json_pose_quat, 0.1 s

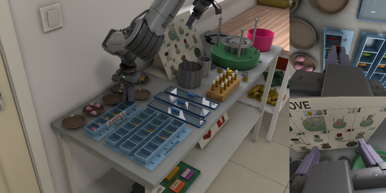R 349 -277 255, 48 -7 -87, 8 -99 12, 94. L 335 271 67, 0 0 -100, -100 8 0, 9. Base. Camera -356 1075 739, 51 -67 -53, -80 -60 0
{"right": {"position": [0.349, -0.277, 0.255], "rotation": [0.051, 0.967, 0.053, 0.246], "gripper": 0.094}, "left": {"position": [0.335, 0.271, 0.067], "rotation": [0.001, 0.680, -0.733, -0.001], "gripper": 0.009}, "base": [0.000, 0.000, 0.000]}

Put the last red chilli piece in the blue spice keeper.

{"right": {"position": [0.349, -0.277, 0.256]}, "left": {"position": [0.321, 0.270, 0.067], "rotation": [0.000, 0.599, -0.800, -0.001]}}
